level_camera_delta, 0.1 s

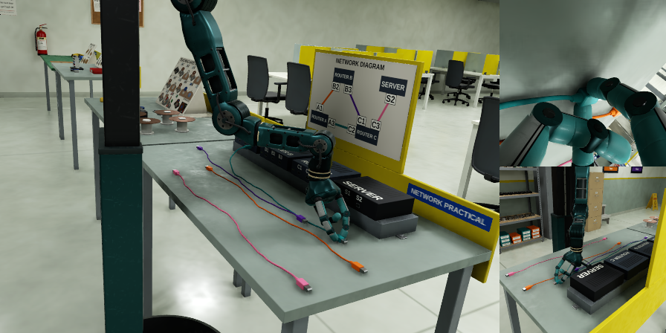R 264 497 1023, 32 74 -59, 35 -67 -65, 24, tips 0 30 106, 12 7 156, -15 9 157. Base. Camera 1369, 2 30 95, 100 -7 0

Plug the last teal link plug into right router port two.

R498496502500496501485t500500500i492496497m508495497 B500500500
